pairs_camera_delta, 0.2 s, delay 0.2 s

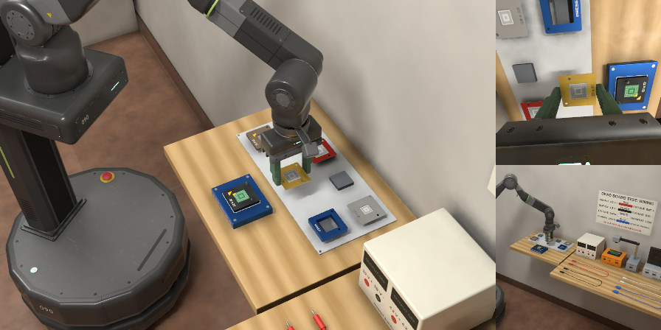R 89 16 1344, 6 69 72, -90 35 -27, 58. Camera 1054, -5 -69 -72

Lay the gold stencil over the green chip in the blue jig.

position x=-87 y=+18 z=-8 rotation rx=+0.0 ry=-0.2 rz=+0.2 grip=-5
